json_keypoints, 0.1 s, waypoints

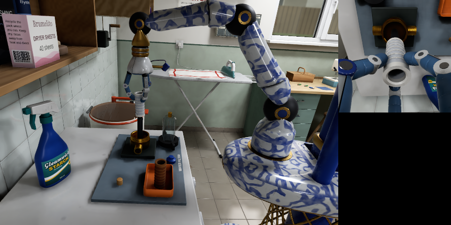R 565 41 237, -1 1 -100, 34 94 1, 28, tips 0 -19 146, 19 12 146, -21 12 146. Base. Camera 344 787 500, 13 -91 -38, -98 -17 6
{"arm": {"points": [566.1, 40.3, 357.3, 557.3, 18.9, 237.1, 573.4, 63.9, 237.4], "thumb": [0.0, -19.0, 146.2], "index": [19.4, 11.5, 146.2], "middle": [-20.8, 12.3, 145.8]}, "base": [0.0, 0.0, 0.000]}

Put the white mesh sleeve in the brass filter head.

{"arm": {"points": [565.5, 41.3, 347.6, 559.7, 26.9, 227.4, 570.8, 58.3, 227.8], "thumb": [0.0, -3.9, 139.0], "index": [0.0, -0.8, 135.1], "middle": [-1.1, 2.8, 135.9]}}
